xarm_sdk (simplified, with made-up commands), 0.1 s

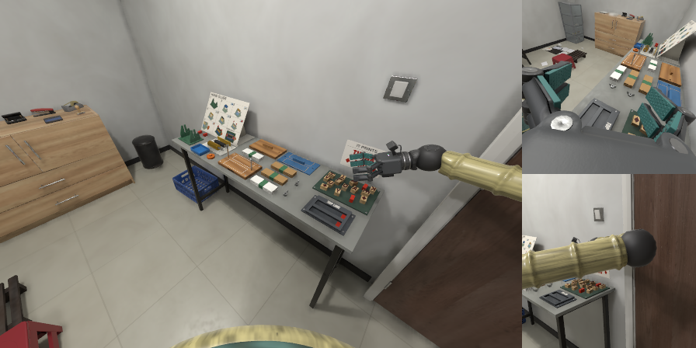R 698 -355 231, 27 90 -34, 93 -34 -16, 112. Base. Camera 135 -4 640, 79 -2 -61, -2 -100 0
arm.set_servo_cartesian([697.6, -355.3, 230.7, -154.1, -67.9, 45.8])
arm.set_gripper_position(849)
base.move(0.0, 0.0, 0.0)

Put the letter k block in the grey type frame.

arm.set_servo_cartesian([717.1, -346.4, 200.2, -151.3, -64.0, 42.8])
base.move(-0.4, 0.0, 0.0)
